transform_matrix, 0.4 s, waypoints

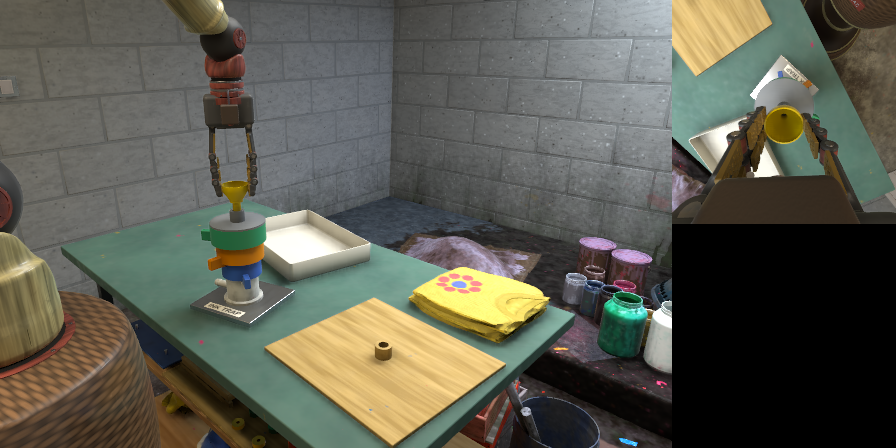R 520 19 268, 0 0 -100, -69 72 0, 50. Camera -223 -665 539, 81 48 -34, 51 -86 -1
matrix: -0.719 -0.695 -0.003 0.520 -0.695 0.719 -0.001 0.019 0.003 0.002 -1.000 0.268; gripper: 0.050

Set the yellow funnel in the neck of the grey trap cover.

matrix: -0.719 -0.695 -0.002 0.520 -0.695 0.719 0.000 0.019 0.001 0.001 -1.000 0.250; gripper: 0.048
